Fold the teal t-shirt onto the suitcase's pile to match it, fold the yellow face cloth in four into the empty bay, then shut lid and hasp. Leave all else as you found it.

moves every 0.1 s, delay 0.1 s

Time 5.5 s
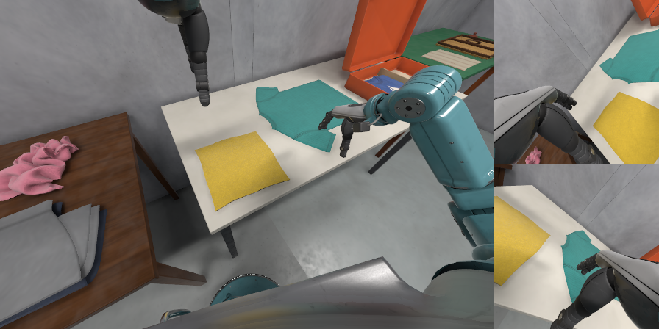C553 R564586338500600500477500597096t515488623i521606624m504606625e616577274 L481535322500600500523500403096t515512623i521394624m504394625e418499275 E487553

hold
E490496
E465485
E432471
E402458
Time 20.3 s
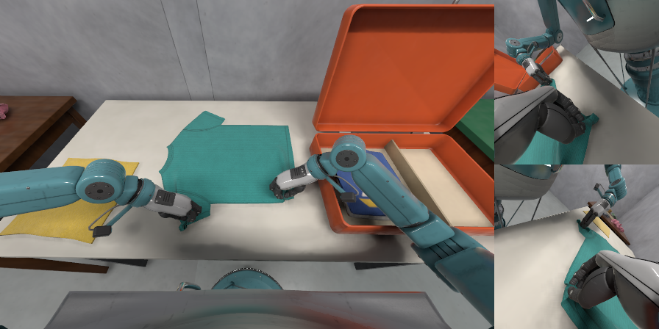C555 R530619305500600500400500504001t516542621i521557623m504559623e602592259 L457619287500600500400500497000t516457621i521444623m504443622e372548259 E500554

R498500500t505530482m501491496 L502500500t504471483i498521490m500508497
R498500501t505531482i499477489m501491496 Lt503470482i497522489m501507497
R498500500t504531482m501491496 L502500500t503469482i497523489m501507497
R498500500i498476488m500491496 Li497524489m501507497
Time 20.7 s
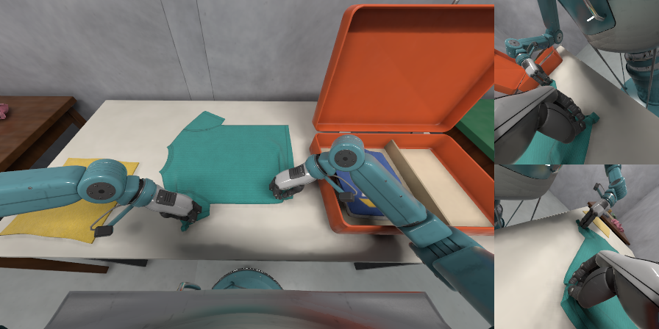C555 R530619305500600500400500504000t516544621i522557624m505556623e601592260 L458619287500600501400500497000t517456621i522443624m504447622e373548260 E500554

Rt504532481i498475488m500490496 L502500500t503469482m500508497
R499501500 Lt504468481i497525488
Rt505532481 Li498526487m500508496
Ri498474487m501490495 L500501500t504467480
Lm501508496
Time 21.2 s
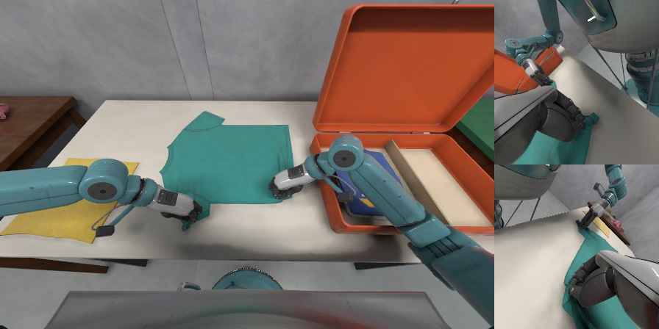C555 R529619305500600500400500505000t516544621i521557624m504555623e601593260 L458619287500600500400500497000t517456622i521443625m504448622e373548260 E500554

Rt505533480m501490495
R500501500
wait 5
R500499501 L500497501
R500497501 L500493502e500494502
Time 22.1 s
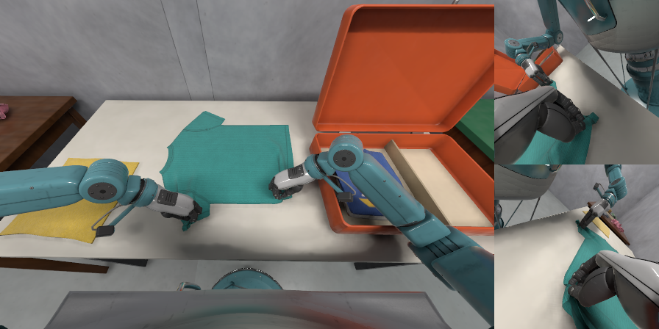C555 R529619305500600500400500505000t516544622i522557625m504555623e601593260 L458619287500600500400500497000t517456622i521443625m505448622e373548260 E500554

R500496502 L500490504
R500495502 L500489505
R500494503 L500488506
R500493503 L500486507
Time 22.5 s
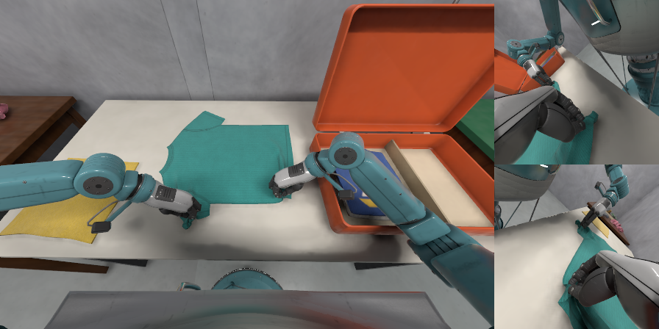C555 R529617306500600500400500504000t516544622i522557625m504555623e601592261 L458615289500600500400500497000t517456622i521443625m506448622e373546261 E500554

R500493504 L500485508
R500492505 L500485510
R500492506 L500484512
R500492506 L500484514
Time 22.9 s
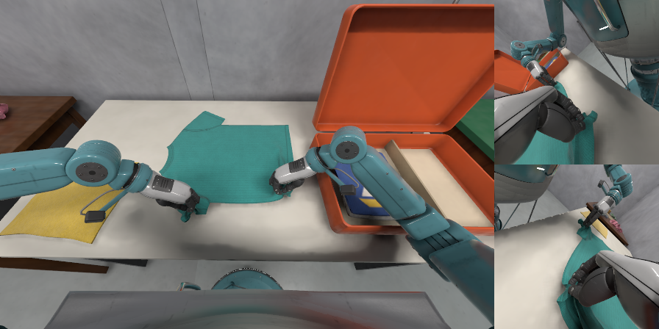C555 R529614307500600500400500504000t516544622i522557625m504555623e600591263 L458609292500600501400500497000t517456622i521443625m505448622e373544261 E500554

R500492507 L500484516
R500492509 L500484517
R501491510 L500484519
R501492510 L500485521
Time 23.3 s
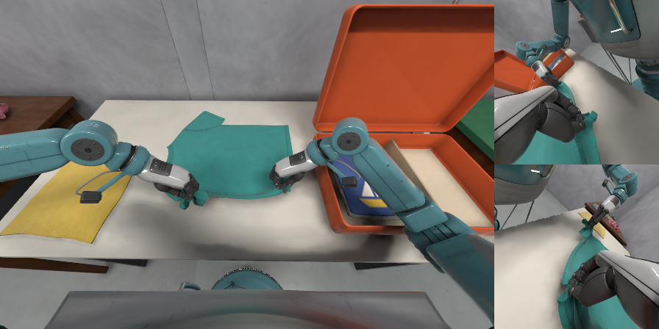C555 R529611311500600500400500504000t516544622i522557625m504555623e599590266 L458602299500600501400500497000t517456622i521443625m506448622e374542264 E500554

R500493511 L500486523
R500494512 L500488524
R500494513 L500489526e510495515
R501495513 L500491527500500501500e511495516
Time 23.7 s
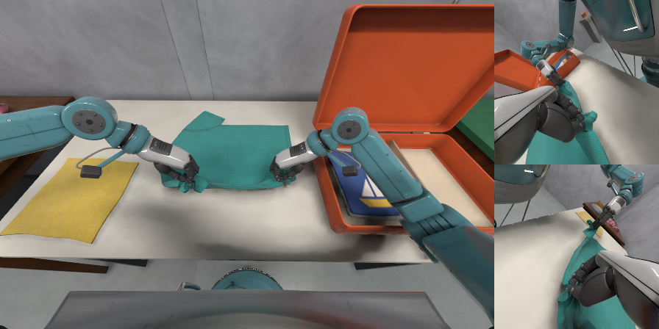C555 R529607315500600500400500504000t516544622i522557625m504555623e598588270 L458596308501600500400501497000t517456622i521443625m505448622e377540269 E500554

R501496514 L500493528e511496516
R500497514 L499495528e511498515
R500498514 L499497529
R500499514 L500500529
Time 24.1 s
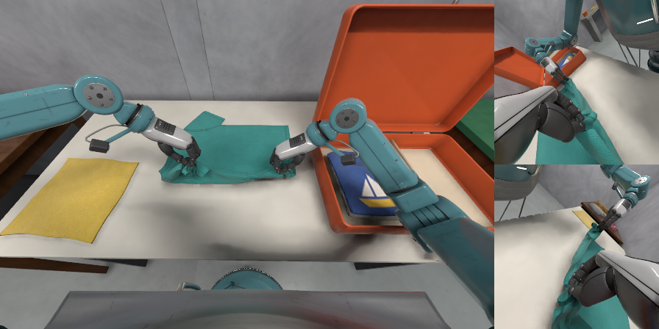C555 R529606321500600499400500504000t516544622i522557625m504555623e596586274 L458593320500600500400500497000t517456622i521443625m505448622e381539275 E500554

R501500514 L500503528
R501501513 L500504527
R500502513 L500506526
R500503512 L500508525
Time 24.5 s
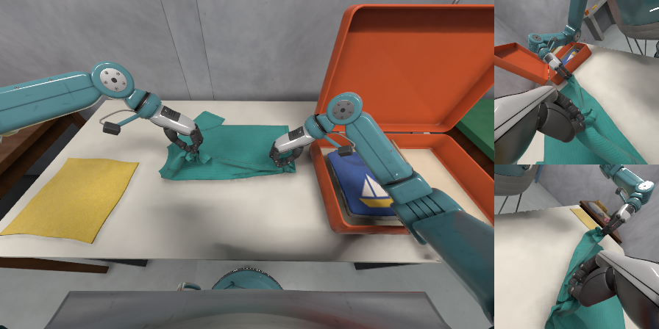C555 R530606327500600499400500504000t516544622i522557625m504555623e594584277 L458593332500600500400500497000t517456622i521443625m505448622e387540282 E500554

R501504511501500499500 L500510524
R501504511 L500511522e515503513
R500505510 L500513520
R500506509 L500513519
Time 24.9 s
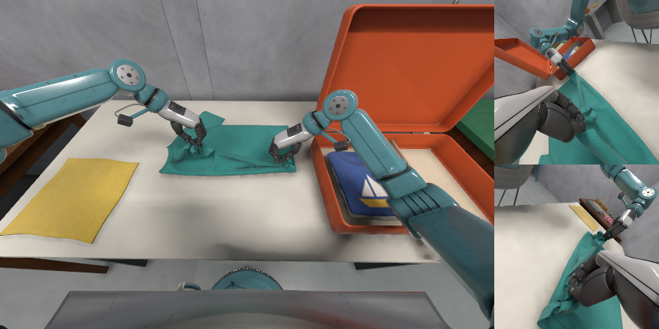C555 R530607332501600500400501504000t516544622i522557625m504555623e592583280 L458597342500600500400500497000t517456622i521443625m505448622e393542287 E500554

R500506508 L500514516
R500506507 L500514514
R500506506 L499514512
R500506505 L499514511
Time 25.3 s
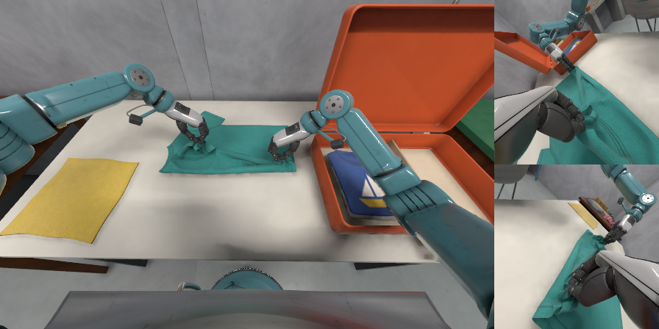C555 R530610335501600500400501504000t516544622i522557625m504555623e590583281 L458603349500600500400500497000t517456622i521443625m505448622e399546291 E500554

R500506504 L500514509
R500506504 L500513508
R500506503 L500511506
R500505502 L500511504
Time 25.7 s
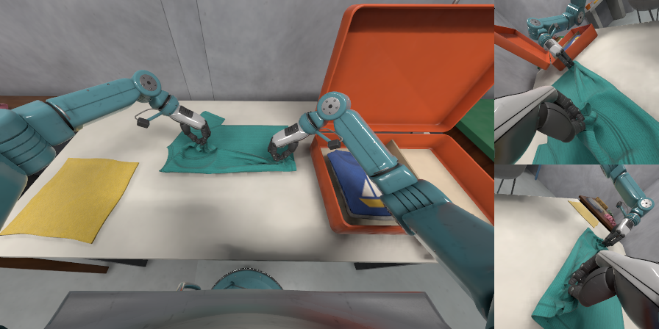C555 R530613338501600500400500504000t516544622i522557625m504555623e589583281 L458610354500600500400500497000t517456622i521443625m505448622e404550294 E500554

R500505502 L500510504
R500504502 L500508503
L500505502
hold
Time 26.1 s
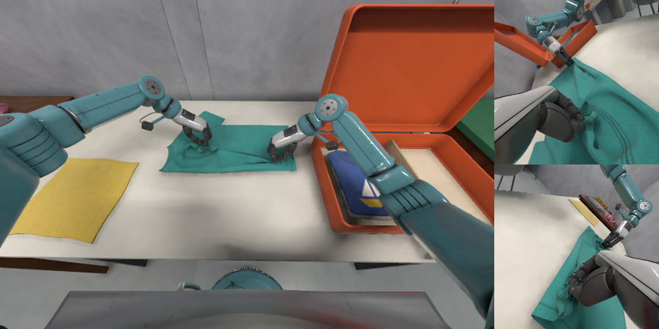C555 R530614338500600500400500504000t516544622i522557625m504555623e588583281 L458613355500600500400500497000t517456622i521443625m506448622e406551294 E500554

hold
hold
hold
R501498498 L500495496
R501496496 L500490493
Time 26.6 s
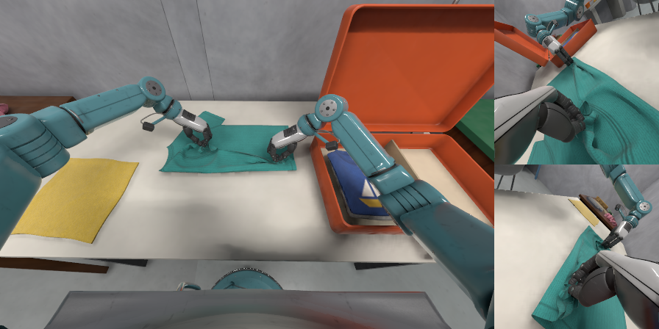C555 R530614338501600500400501504000t516544622i522557625m504555623e588583281 L458614355500600500400500497000t517456622i521443625m506448622e406552294 E500554

R500494493 L499486490e487489495
R499493492 L500485487
R500493491 L500482484
R500493490 L500482482
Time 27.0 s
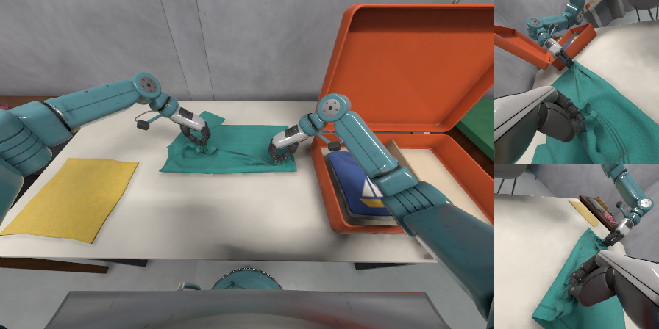C555 R530612336501600500400501504000t516544622i522557625m504555623e590584280 L458608351500600501400500497000t517456622i521443625m506448622e401548292 E500554

R500494488 L500482480
R500495486 L500484479
R500496485499500501500 L500486477
R500497485 L500489475
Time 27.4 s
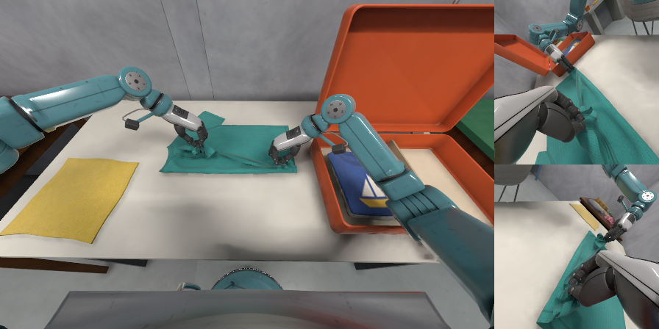C555 R530609331501600501400501504000t516544622i522557625m504555623e592584278 L458601343500600501400500497000t517456622i521443625m506448622e394544287 E500554

R500499484 L500492473e484492486
R499500484 L500494473e485492486
R499501483 L500496472e485495485
R500502482 L499497471e486497485
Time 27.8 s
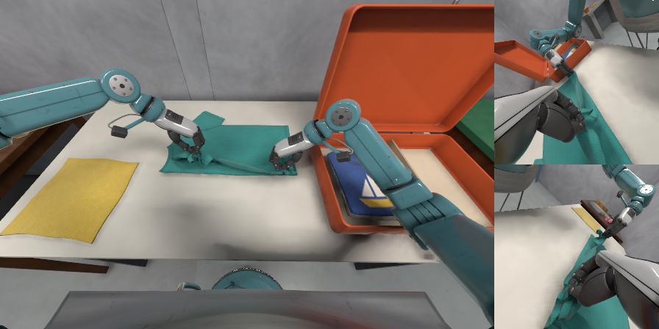C555 R530609324500600500400500505000t516544622i522557625m504555623e595586275 L458597332499600501400500497000t517456622i521443625m506448622e387541282 E500554

R500503482m501489495 L499497472
R500503483 L500497473
R500503484 L500498474
R500504486 L500499476
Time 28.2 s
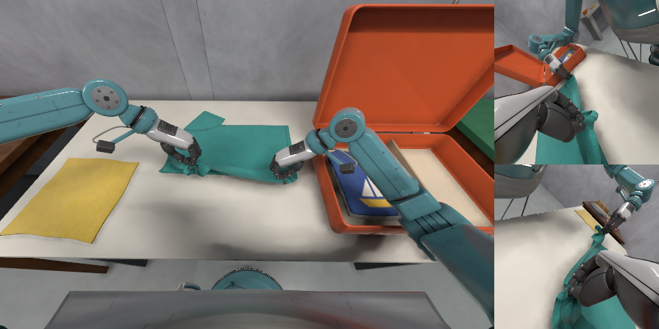C555 R530610317500600500400500505000t516544622i522557625m505555624e598588270 L458596320500600501400500497000t517456622i521443625m506448622e381540275 E500554

R500504488 L500500480
R500503490 L500500484
R500502494 L500500491
hold
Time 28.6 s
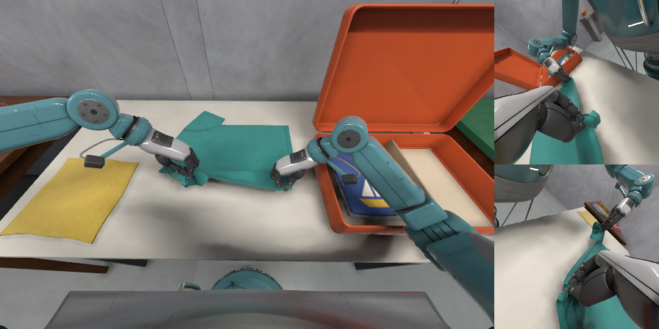C555 R530611311500600500400500504000t516544622i522557625m506555624e600589266 L458595310500600501400500497000t517456622i521443625m506448622e377540270 E500554

hold
hold
hold
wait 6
R500500501 L500500502498500500500
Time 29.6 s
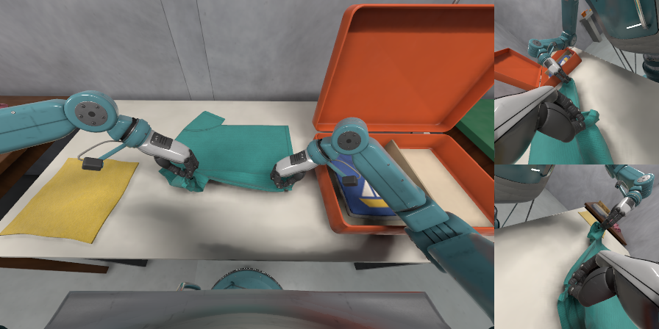C555 R530611311500600500400500504000t516544622i522557625m506555624e600589266 L458596310500600500400500497000t517456622i521443625m506448622e377540270 E500554

R500500503499500500500 L500501505497500500500
R500499504498500500500 L500501507496500500500
R500499505497500500500 L500501508496500500500
R500500505497500499500 L500502510495500500500
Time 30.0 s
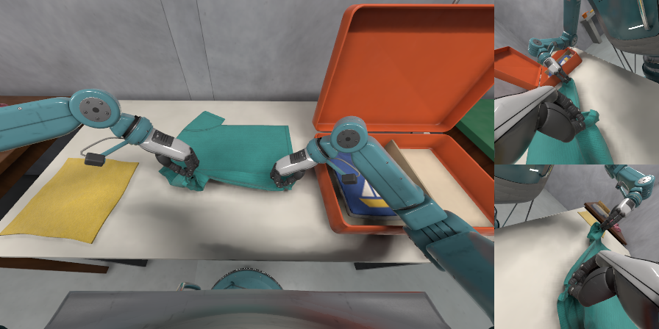C555 R530611312500600498400500504000t516544622i522557625m506555624e599589267 L458596312500600496400500497000t517456622i521443625m506448622e379540272 E500554

R500500505497500500500 L499503511494500500500
R500500506497500500500 L499503512494500500500
R500499507497500500500 L500504513494500500500m499508496e510501512
R500500507497500500500 L500505514493500500500e512500514
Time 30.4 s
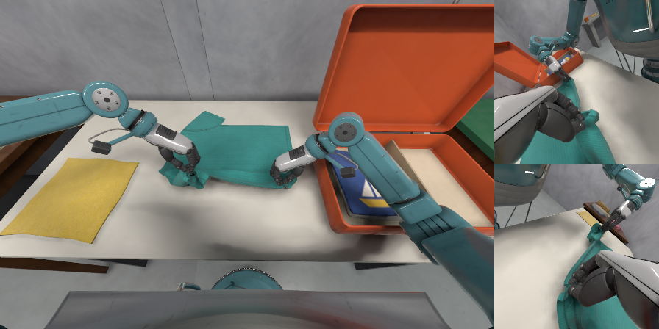C555 R530611314500600494400500504000t516544622i522557625m506555624e598588269 L458597316500599488400500497000t517456622i521443625m506448622e382541276 E500554

R501500507496500500500 L500505515493500500500
R501500508496500500500 L500506515493500500500t505466480i499527487
R500500509496500500500 L500506516493500500500m501508496
R499500508496501500500 L499507516492499501500i499528486
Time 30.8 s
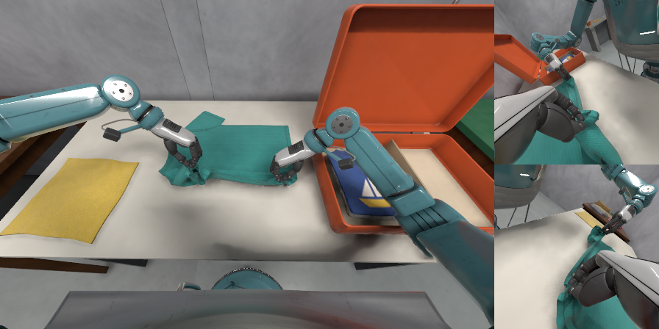C555 R530611317500599487400500504000t516544622i522557625m506555624e595587273 L458599323500597477400500497000t516456622i520442625m504449623e389543284 E500554

R500500508496501500500 L499508517492498501500t505466479m501509495
R500501508496501499500 L500509517492498501500t505465479
R500501508496501499500 L500510516492498501500
R500500508496502500500 L499510516493498501500
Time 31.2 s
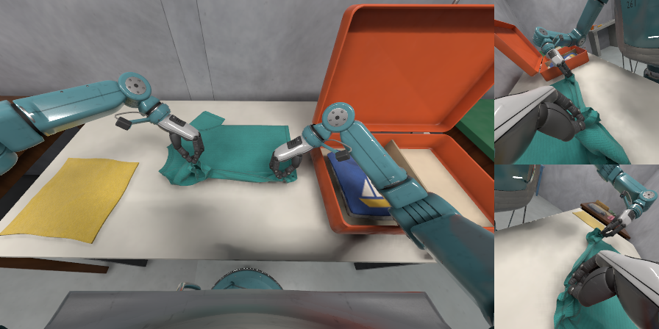C555 R530611320500598481400501506000t516544622i522557625m506555624e592586277 L457603329500594465400498495000t516456622i521442625m503450622e397546290 E500554

R500501507496502500500 L499511516493499502500i499529485m502508496
R500501507496501500500 L500511515493499501500
R500501506496501500500 L500511515494499501500
R500501506497501499500 L499510514494498501500
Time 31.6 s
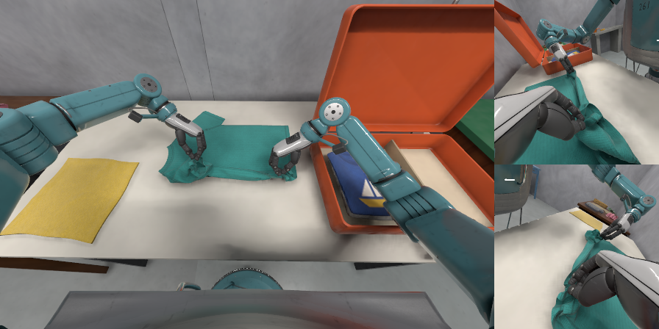C555 R530612323500597476400502507000t516544622i522557625m506555624e590585279 L457607335500590456400496494000t516455622i521442625m504450623e405549294 E500554

R500501505498501499500 L500509511495498501500
R500501505498501500500 L500508510496499501500
R500500504498501500500 L499507508497500501500
L500504504498500501500
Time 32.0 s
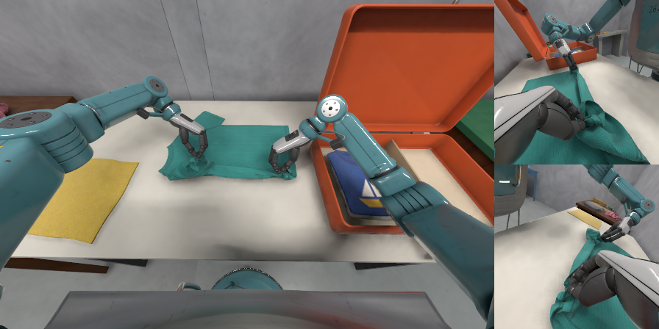C555 R530612325500596472400503509000t516544622i522557625m506555624e589584281 L457610339500586449400495492000t516455622i521442625m504450623e417552299 E500554

hold
hold
hold
R501501501 L499501502501500500500
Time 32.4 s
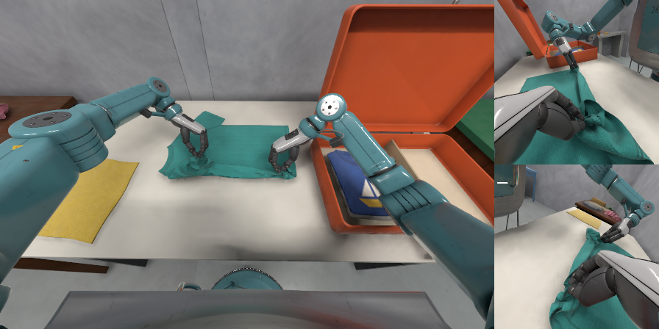C555 R530612325500596471400503509000t516544622i522557625m506555624e588583281 L457611340499585447400494492000t516455622i521442625m504450623e421553300 E500554

R501501502 L499501504502500500500
R501501504501500500500 L500501505503500500500
R500501505502500500500 L500501506504500500500
R500502505503500500500 L500501507505500500500
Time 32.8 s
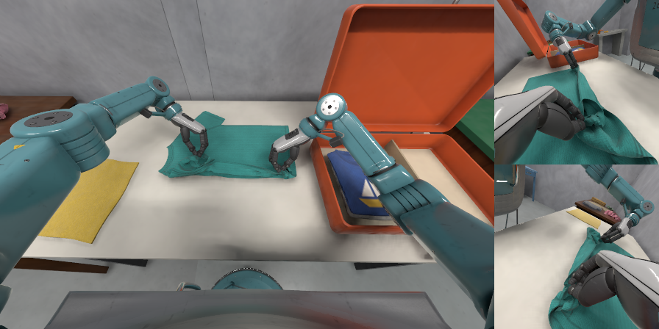C555 R530612327500596472400503509000t516544622i522557625m506555624e588583281 L457612342499587450400495492000t516455622i521442625m504450623e422553300 E500554

R501502505503500500500 L500501507506500500500
R501502506502500500500 L500501508506500500500
R501501506502500500500 L499501508506500500500
R501502506503500500500 L499502508506500500500
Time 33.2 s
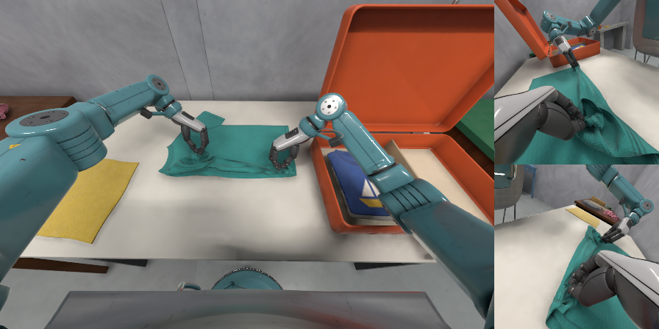C555 R530613329500597475400502509000t516544622i522557625m506555624e588583282 L457612346499590457400495491000t516455622i521442625m504450623e421553300 E500554

R501502506503500500500 L499502508506500500500
R501502506503500500500 L500501508506500500500
R500502506503500500500 L500501508506500500500
R500502505 L499501507506500500500
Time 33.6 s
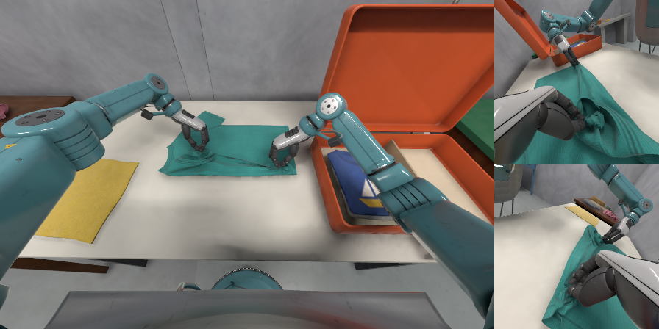C555 R531614332500598480400502509000t516544622i522557625m506555624e588583282 L456613349499594465400496491000t516455622i521442625m504450623e420552300 E500554

R501501504502500500500 L499501506505500500500
R501501504 L500501505504500500500
R501501503501500500500 L500501504503500500500
R500501502501500500500
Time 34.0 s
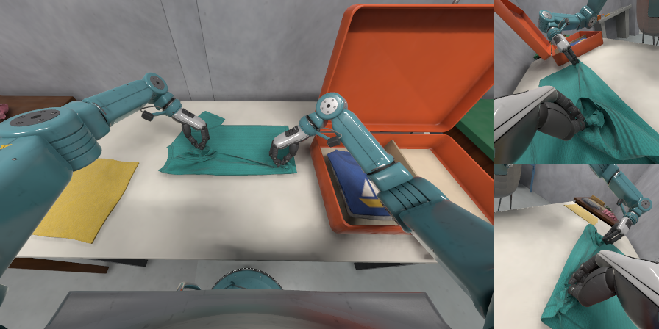C555 R531615334500598482400502510000t516544622i522557625m506555624e587582283 L456614352499596472400497491000t516455622i521442625m504450623e419552300 E500554

L499501501
R500500500
hold
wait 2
Rt505533481 Le499496500
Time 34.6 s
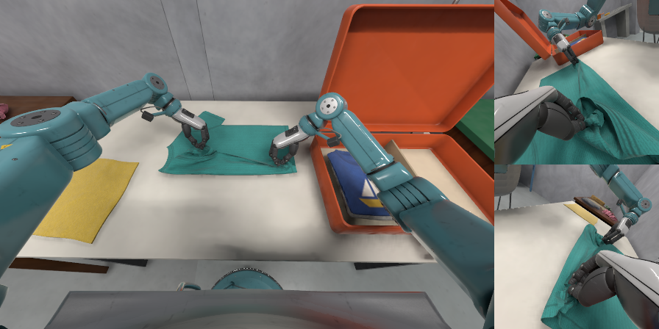C555 R531615334500598483400502510000t516544622i522557625m506555624e587582283 L456614352499596473400497491000t516455622i521442625m504450623e419552300 E500554

R501501500t503524488i498480491m499493497 L500500500501500500500t503475486i499523490m501505497
Rt500506498i498492497m499499499 Lt500494497i500509497m500497501
R501501500501500500500t500492502i501501500m499504501 L499500500501500500500t499507501i500501499m500493502
Rt500487502i504504500m500508501 L499501501501500500500t498513502i500496500m499489502
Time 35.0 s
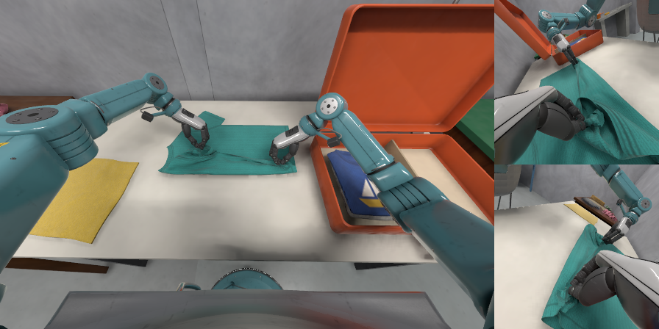C555 R531615334500598483400502510000t515544622i517558625m504554624e588582282 L456614352499596473400497491000t517456623i521442626m505449623e418551299 E500554

Rt499489502i502502500m500506501 L499500501502500500500t498510502i500498500m500493501
R500500501501500500500t500489501i501506501m500506501 Lt499510501i500493500m500492500
R500500502t500496501i500503501m500503501 L499500501502499500500t500503500i500497500m500498500
R501500503502502500500t500496500i500505500m500504500 L499500502504497500500t500505500i500494500m500496500
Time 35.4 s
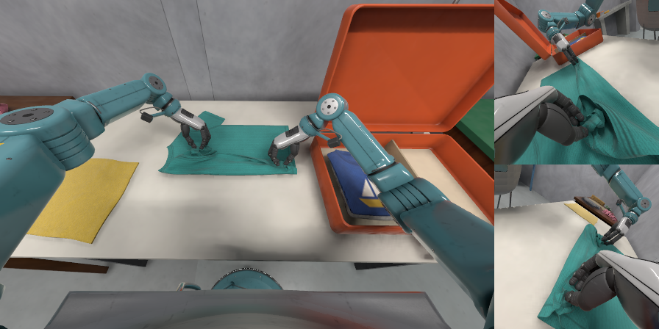C555 R531615334500599484400501510015t515532624i521561625m504562625e588583282 L456614353499597475400497491014t515468624i521440625m504438625e417551299 E500554

R501500504503504500500t500499500i500502500m500502500 L499500504505495500500t500502500i500497500
R502500505504505499500t500496500i500504500m500504500 L499499506506495500500t500505500i500495500m500496500
R502500507505505499500t500498500i500502500m500502500 L499499507506495500500t501503500i500498500
R502500508504505499500t500496500i500504500m500504500 L499499509507494501500t501504500i500496500m500496500
